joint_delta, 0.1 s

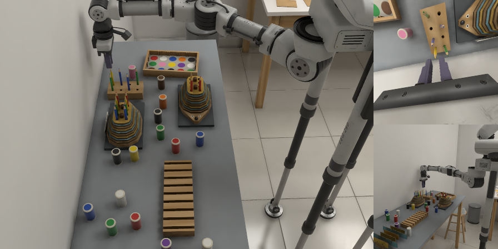R joints 44 95 -96 43 98 -90 -1, 882 -266 144, 0 -1 -100, 0 100 -1, 17. Torso joints 656. Base. Camera 642 919 1032, -3 -69 -72, -100 4 0

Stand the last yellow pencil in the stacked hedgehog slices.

R501496500500499503499500 B500500500
